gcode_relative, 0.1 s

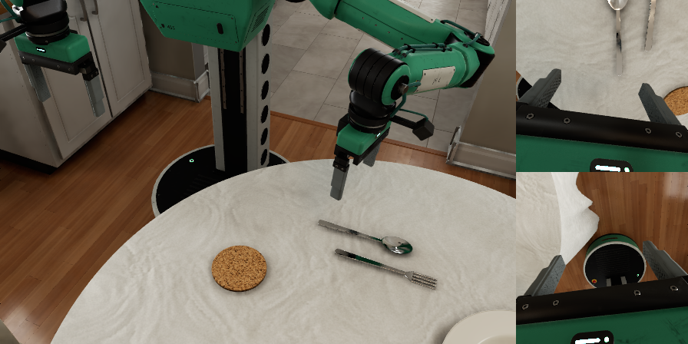R 596 11 245, 0 0 -100, 0 -100 0, 110. L 443 497 116, 0 -4 -100, 96 -28 1, 110. Camera 1088 576 673, -69 -29 -66, -39 92 0

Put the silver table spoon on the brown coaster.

T2 G91 G1 X4.8 Y-2.6 Z-0.7 A0.2 B0.2 C2.6 S110.0
